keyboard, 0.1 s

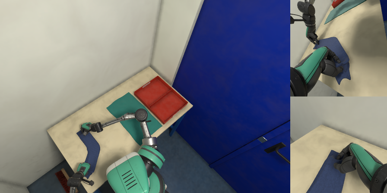R -370 1464 544, -31 91 -26, -70 -3 71, 6, tips 16 32 124, 15 62 126, 7 44 72, -10 41 63, -21 39 58. L -286 1464 257, 1 100 2, -20 3 -98, 4, tips 15 -33 124, 16 -60 125, 6 -43 73, -10 -40 64, -21 -39 58. Base. Camera 1481, 8 84 53, 100 -9 0

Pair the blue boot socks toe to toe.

R> a2 f1 z13 thumb 0 -7 0 index 0 7 -1 L> s2 z16 thumb 0 7 -1 index 0 -7 -1 middle 0 0 1 ring 0 0 1
